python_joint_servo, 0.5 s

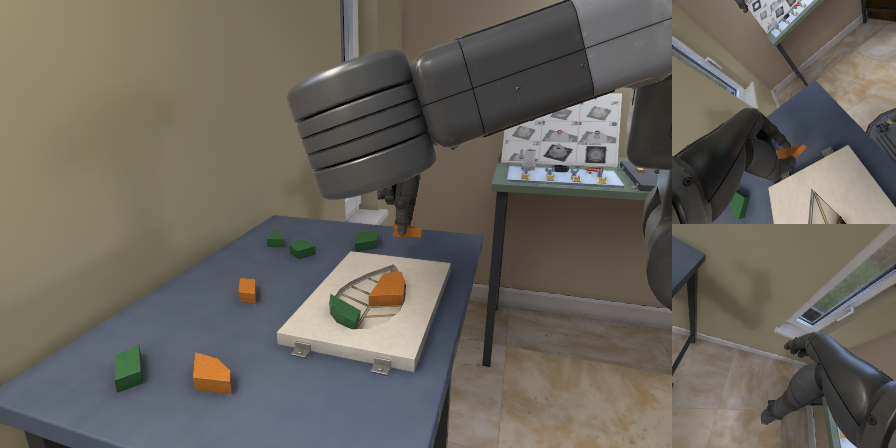R joints 121 110 -109 134 -112 74 -143, 313 -430 1068, 0 0 -100, 98 -17 0, 96, tips 15 -12 123, 21 106 124, 4 106 125, -13 107 122, -28 104 102. L joints 69 42 -87 112 79 -47 -13, 375 36 933, 1 -3 -100, -17 99 -4, 6, tips 15 -30 125, 16 -56 126, 6 -45 63, -11 -43 56, -22 -42 51. Torso joints 362. Camera 84 748 1201, 49 -81 -33, -86 -51 -3
right.servo_j([2.114, 1.912, -1.907, 2.345, -1.955, 1.289, -2.499])
right.gripper.move(0.096)
right.move_thumb(0.015, -0.012, 0.123)
right.move_index(0.021, 0.106, 0.124)
right.move_middle(0.004, 0.106, 0.125)
right.move_ring(-0.013, 0.107, 0.122)
right.move_little(-0.028, 0.104, 0.102)
left.servo_j([1.213, 0.731, -1.517, 1.959, 1.386, -0.827, -0.230])
left.gripper.move(0.006)
left.move_thumb(0.015, -0.030, 0.125)
left.move_index(0.016, -0.056, 0.126)
left.move_middle(0.006, -0.045, 0.063)
left.move_ring(-0.011, -0.043, 0.056)
left.move_little(-0.022, -0.042, 0.051)
torso.move(0.362)

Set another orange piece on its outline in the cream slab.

left.servo_j([1.144, 0.807, -1.494, 2.142, 0.910, -0.900, 0.443])
left.gripper.move(0.000)
left.move_thumb(0.017, -0.042, 0.122)
left.move_index(0.018, -0.045, 0.122)
left.move_middle(0.006, -0.045, 0.062)
